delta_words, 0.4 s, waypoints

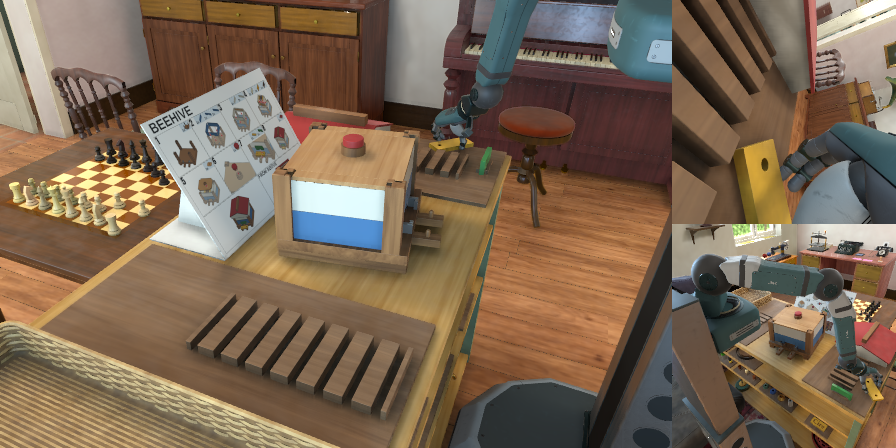R 330 585 1391, 26 90 36, -75 -5 66, 58, tips 15 10 124, 21 84 126, 4 83 125. Base. Camera 611, 0 53 85, 100 0 0

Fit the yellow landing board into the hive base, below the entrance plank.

R right 1 away 1 tipnear 8 cw 11 tipleft 8t500500500i500500500m500500500 B500500500
